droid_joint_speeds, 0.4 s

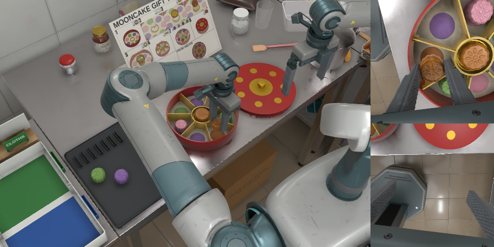R joints 109 59 -88 130 -71 97 -107, 440 -283 248, 0 0 -100, 0 -100 0, 128. L joints 102 8 -111 99 -81 69 7, 542 -50 77, 0 0 -100, 99 16 0, 42. Torso joints 709. Camera -117 444 1159, 53 -29 -80, -49 -87 0

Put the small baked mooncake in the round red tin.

[0.00, 0.00, 0.00, 0.00, 0.00, 0.00, 0.00, 0.00, -0.12, -0.02, -0.08, -0.03, -0.13, -0.08, 0.03, 0.70, 0.000]
